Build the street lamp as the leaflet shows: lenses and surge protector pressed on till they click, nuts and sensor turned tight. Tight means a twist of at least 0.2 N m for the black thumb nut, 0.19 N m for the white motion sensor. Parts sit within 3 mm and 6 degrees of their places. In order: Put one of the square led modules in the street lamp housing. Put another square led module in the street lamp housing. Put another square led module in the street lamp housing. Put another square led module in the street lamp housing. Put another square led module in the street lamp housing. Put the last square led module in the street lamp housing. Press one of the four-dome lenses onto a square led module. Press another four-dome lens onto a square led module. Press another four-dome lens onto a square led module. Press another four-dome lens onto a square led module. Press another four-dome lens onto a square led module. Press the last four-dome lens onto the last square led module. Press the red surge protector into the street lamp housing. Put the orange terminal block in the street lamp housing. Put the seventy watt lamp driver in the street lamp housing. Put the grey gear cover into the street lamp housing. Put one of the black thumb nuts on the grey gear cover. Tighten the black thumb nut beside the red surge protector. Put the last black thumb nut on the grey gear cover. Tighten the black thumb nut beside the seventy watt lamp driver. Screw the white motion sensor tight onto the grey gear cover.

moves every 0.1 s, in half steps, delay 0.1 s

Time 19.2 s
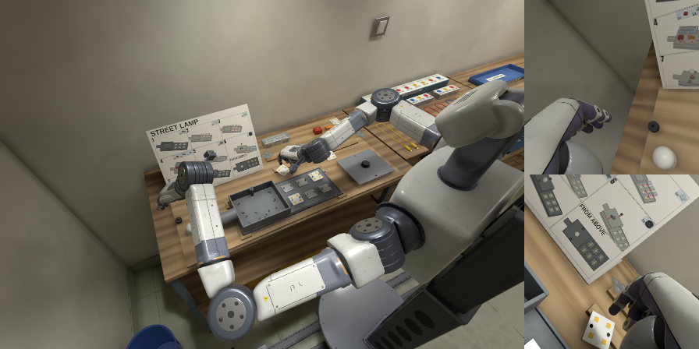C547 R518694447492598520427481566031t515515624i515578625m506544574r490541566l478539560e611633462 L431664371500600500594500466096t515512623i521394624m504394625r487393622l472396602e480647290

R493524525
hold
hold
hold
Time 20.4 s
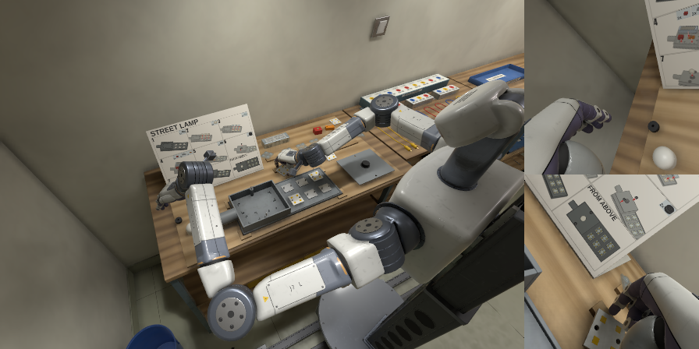C547 R516706451490597521425479563031t515515624i515578625m506544574r490541566l478539560e612640462 L431664371500600500594500466096t515512623i521394624m504394625r487393622l472396602e480647290

hold
Rt500505500i500495500
hold
hold
Rt500499500
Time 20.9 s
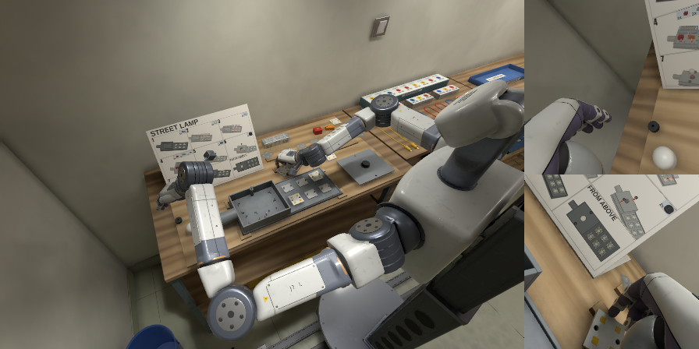C547 R516706451490597521425479563025t515519624i515574625m506544574r490541566l478539560e612640462 L431664371500600500594500466096t515512623i521394624m504394625r487393622l472396602e480647290

Rt500505499i500494499m500500499r500500499l501500499
Rt500506499i500493499m500500497r500500497l501501498
Rt500507499
Rt501507499i501494499m500500497r500500497l500500498
Rt501506499i501493499m500500497r500500497l500500498
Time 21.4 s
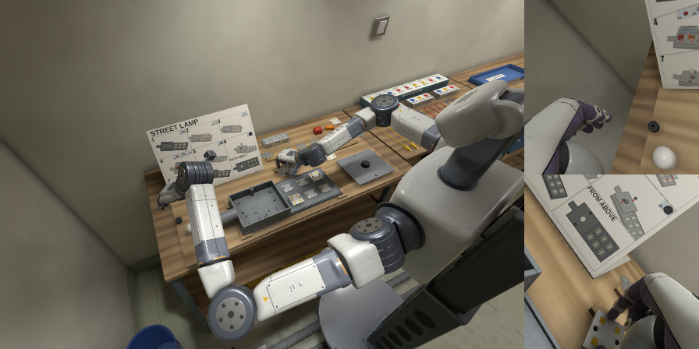C547 R516706451490597521425479563018t515524623i515570625m507544570r490541562l479539557e612640462 L431664371500600500594500466096t515512623i521394624m504394625r487393622l472396602e480647290

Rt501507499i501492499m500500497l500500498
Rt501508499i501491499m500500497r500501498l500501498
R500500498t501509499i501490498m500500497r500501498l500501498
R501482492498504500500t501511498i501489497r500501498l500501498
R504460480494510497500t501512498i502488497m500500498r500501498l500501498
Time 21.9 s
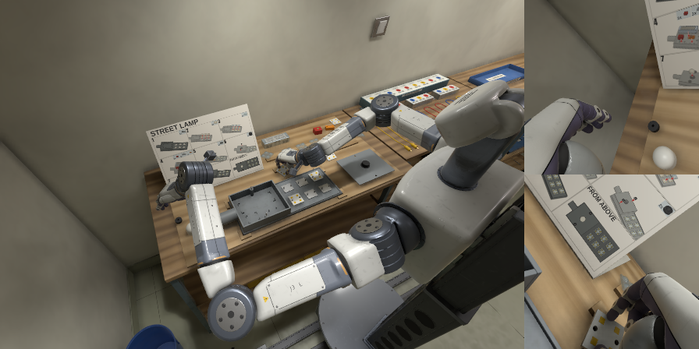C547 R517705451490597520426479564018t516524624i515569625m507544567r490541560l478541554e612640462 L431664371500600500594500466096t515512623i521394624m504394625r487393622l472396602e480647290

R505442454488522497500t501513497i502487497m500501498r500501498
R506442426480536496500t501514496i502486496r500501498l500500498
R507460404472546497500t501515496i501485496m500501498r500501498
R506482398472548497500
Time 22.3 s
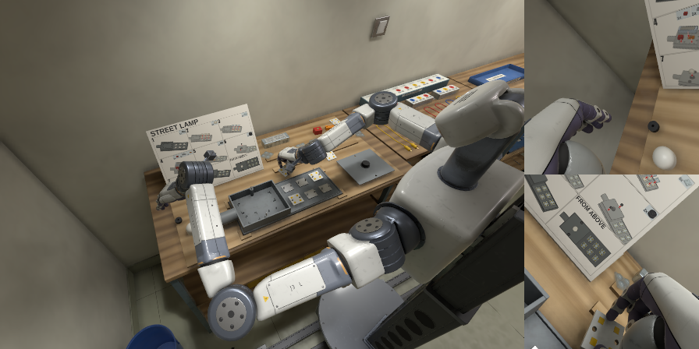C547 R518695438495599510441489580018t516524624i516569625m507545564r490543557l478541552e605636458 L431664371500600500594500466096t515512623i521394624m504394625r487393622l472396602e480647290

R504504416478538497500
R503514438486524500500
R502514468
R501506488498504500500
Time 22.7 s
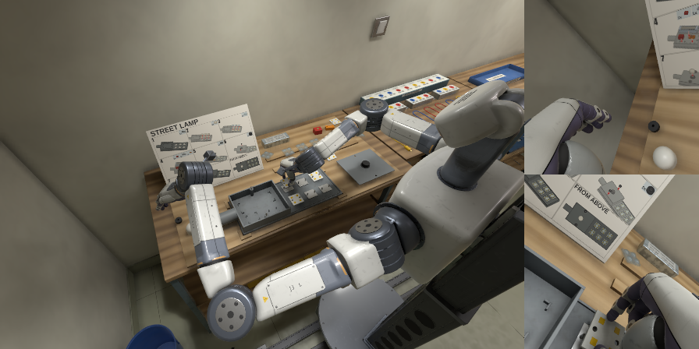C547 R519697425496600500457499590018t516524624i515569625m507545564r490543557l478541552e597639453 L431664371500600500594500466096t515512623i521394624m504394625r487393622l472396602e480647290

hold
hold
hold
R498504500500498502500
R496506500500496502500
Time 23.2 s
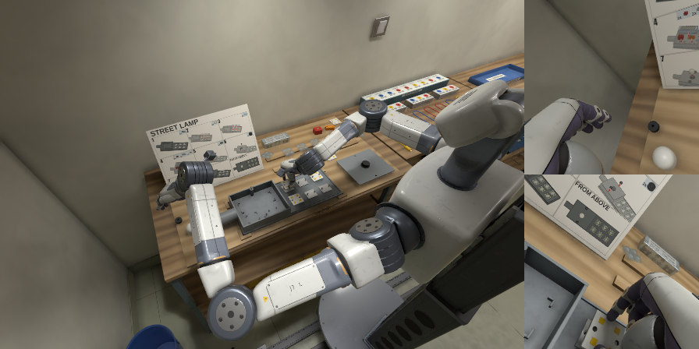C547 R519697424496600500458499591018t516524624i515569625m507545564r490543557l478541552e597639453 L431664371500600500594500466096t515512623i521394624m504394625r487393622l472396602e480647290

R496508500
R498508500
R500512498
R500514500
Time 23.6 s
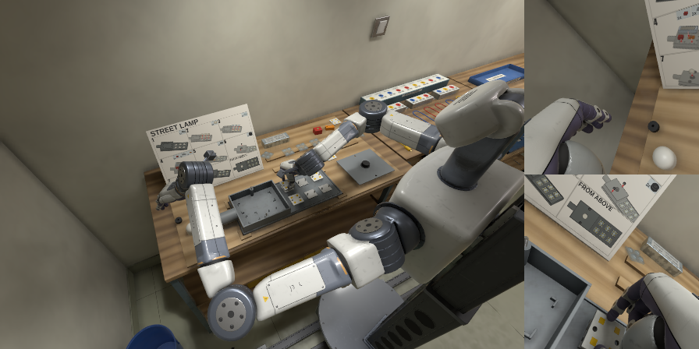C547 R518698424496600499456499590018t516524624i515569625m507545564r490543557l478541552e597640453 L431664371500600500594500466096t515512623i521394624m504394625r487393622l472396602e480647290

R500516500
R500516500
R500514500
R500510500
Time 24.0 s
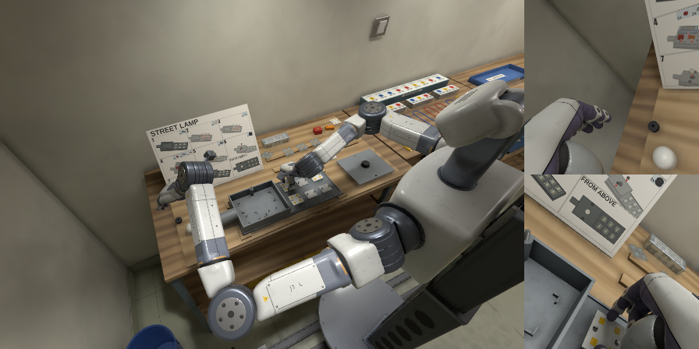C547 R518701424496600499456499590018t515524624i515569625m507545564r490543557l478541552e597642452 L431664371500600500594500466096t515512623i521394624m504394625r487393622l472396602e480647290

R500506500
hold
hold
R500502500t501514497i502487497
R500500500t501505499i501495499m500499504r500499502l501500501
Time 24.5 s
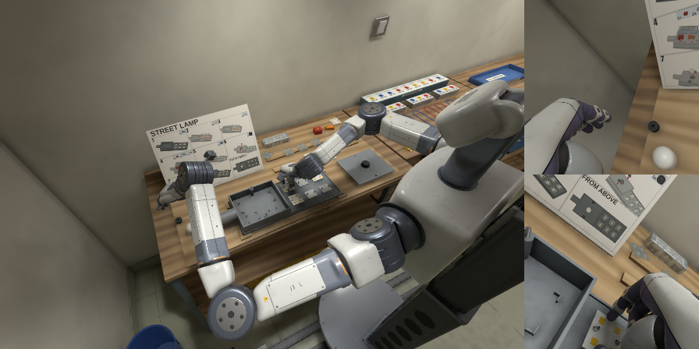C547 R518702424496600499456499590018t515524624i515569625m507545564r490543557l478541552e597642452 L431664371500600500594500466096t515512623i521394624m504394625r487393622l472396602e480647290

Rt500495500i500505500m500500506r500499505l501499505
R502496502t500491500i500509500m500498508r500498508
R507484511t499490500i499510500m500499507l500499503
R515472524i500506500r500498503l500500502e524492519
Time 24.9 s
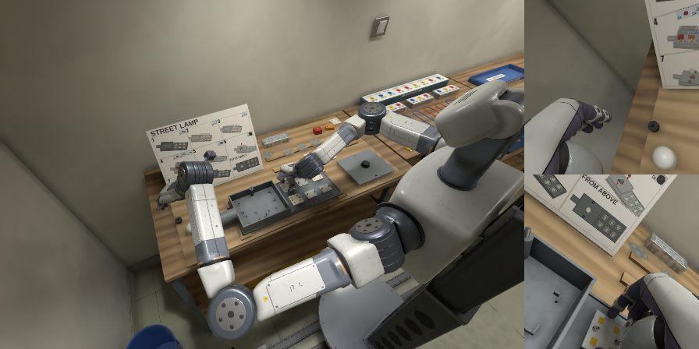C547 R519701425496600499456499590028t515517624i515577625m507543572r490541564l479540556e598641453 L431664371500600500594500466096t515512623i521394624m504394625r487393622l472396602e480647290

R532468552t500498500r500500502l500500502
R551472580500502498500
R563480604r500500501l500500502
R570488611498502496500i499499500
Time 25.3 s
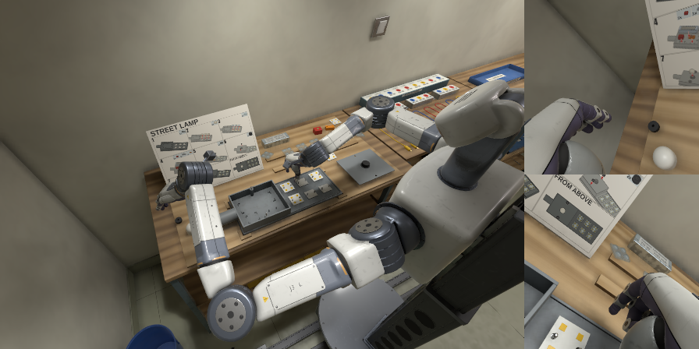C547 R527695439496600500457499590031t515515624i515579625m507543574r490540566l478540558e610638461 L431664371500600500594500466096t515512623i521394624m504394625r487393622l472396602e480647289

R571494615
R572496613500500496500l501499501
R568500610502502496500
R565504604
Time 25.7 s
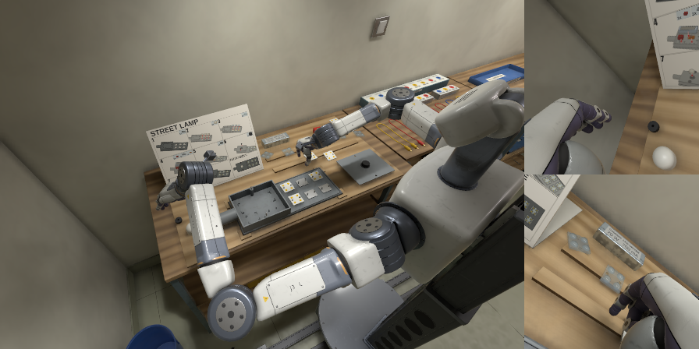C547 R541695461499600499457500590031t515515624i515578625m507543574r490540566l479539560e630636469 L431664371500600500594500466096t515512623i521394624m504394625r487393622l472396602e480647289

R552508587
R537512561500500498500
R519510530
hold
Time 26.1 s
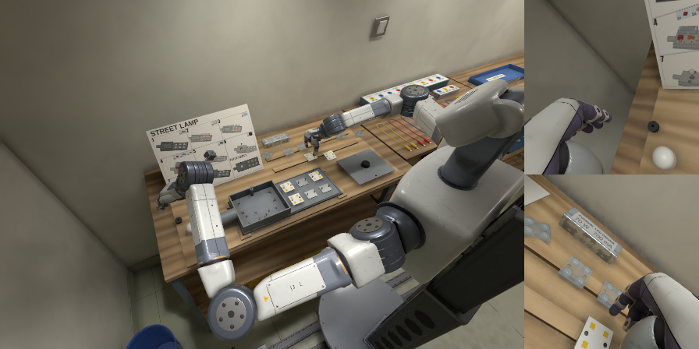C547 R549696474500600500458500591031t515515624i515578625m507543574r490540566l479539560e641636471 L431664371500600500594500466096t515512623i521394624m504394625r487393622l472396602e480647289

R500500500
hold
hold
R498518500
R498538500
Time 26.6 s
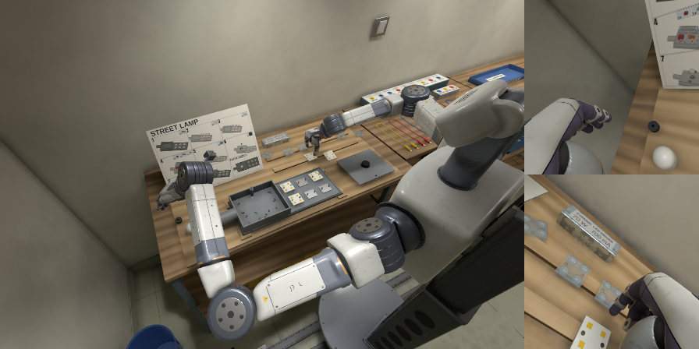C547 R549696474500600500458500591031t515515624i515578625m507543574r490540566l479539560e641636471 L431664371500600500594500466096t515512623i521394624m504394625r487393622l472396602e480647290

R498548498
R500542500
R500526500
hold
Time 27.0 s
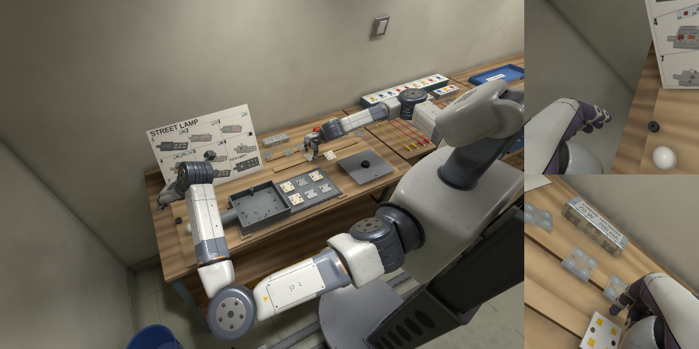C547 R549705474500600500458500591031t515515624i515578625m507543574r490540566l479539560e640640470 L431664371500600500594500466096t515512623i521394624m504394625r487393622l472396602e480647290

R500500500
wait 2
R500500500t500505500i500495500
hold
Ri501495500
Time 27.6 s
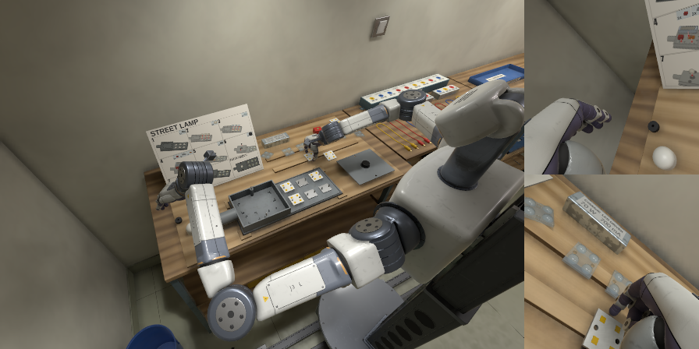C547 R549705474500600500458500591028t515517624i515576625m507543574r490540566l479539560e640640470 L431664371500600500594500466096t515512623i521394624m504394625r487393622l472396602e480647290

Rt500504500i501495500
Ri500495500
Rt500503500i500501500
Rt500504500
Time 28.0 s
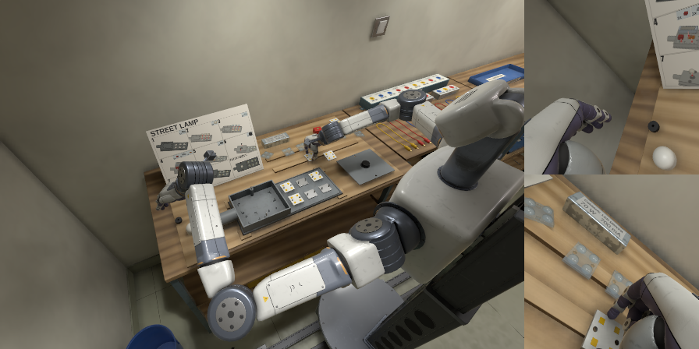C547 R549705474500600500458500591022t515520624i515571625m507543574r490540566l479539560e640640470 L431664371500600500594500466096t515512623i521394624m504394625r487393622l472396602e480647290

hold
Rt500504500
Rt500504500
Rt500504500
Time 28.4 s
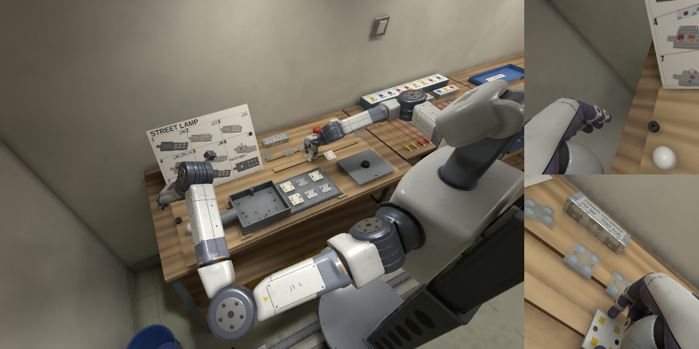C547 R549705474500600500458500591020t515524624i515574625m507543574r490540566l479539560e640640470 L431664371500600500594500466096t515512623i521394624m504394625r487393622l472396602e480647289

Rt500504500
Rt500499500
Rt501506499i501492499m500500499r500500499l500500499
Rt501514496i501485497m500500497r500500497l500500497
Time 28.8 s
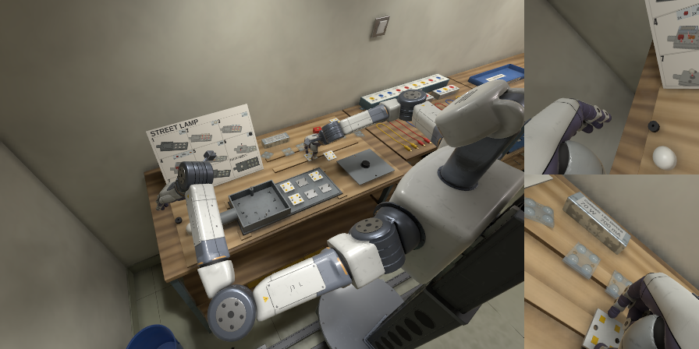C547 R549705474500600500458500591018t515525624i515574625m507543574r490540566l479539560e640640470 L431664371500600500594500466096t515512623i521394624m504394625r487393622l472396602e480647289

Rt502518495i502482496l501500497
Rm500500497r500500497
Rm500500497r500500497l501501497
Rm500500497r500500497
